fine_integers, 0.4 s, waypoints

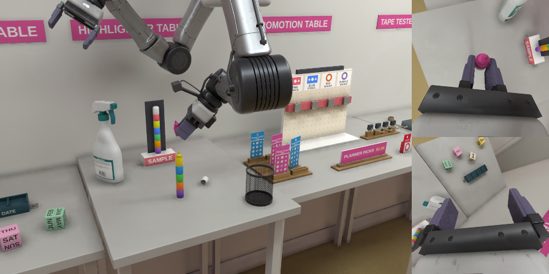R 465 96 472, 42 54 -73, 82 10 56, 94. L 145 153 205, 66 5 -75, 8 -100 0, 21. Base. Camera 15 1111 536, 6 -94 -34, -100 -6 0
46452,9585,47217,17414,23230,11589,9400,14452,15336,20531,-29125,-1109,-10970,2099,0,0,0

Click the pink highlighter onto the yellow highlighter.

46460,9568,47226,17412,23224,11585,9400,14374,16265,18353,-26734,-3761,-13381,0,-4,-3,1
